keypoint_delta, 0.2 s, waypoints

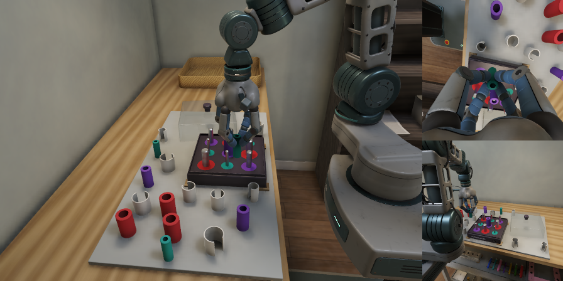R 51 374 616, 0 100 0, -77 0 64, 16, tips 0 -18 157, 18 0 157, 0 17 158, -18 0 157. Base. Camera 552, -2 52 85, 100 4 0

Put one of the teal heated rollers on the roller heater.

R482493540488500512511500493t500509496i489500495m500486494r511500494
